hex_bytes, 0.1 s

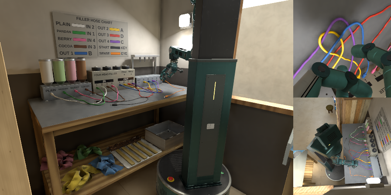R 142 199 1328, -54 81 -22, -75 -59 -30, 35, tips 0 29 106, 21 12 152, -20 12 153. Base. Camera 298, 0 25 97, 100 -1 0

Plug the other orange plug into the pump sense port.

8E089287E8068A9718C45800800800800800800800800800800800800
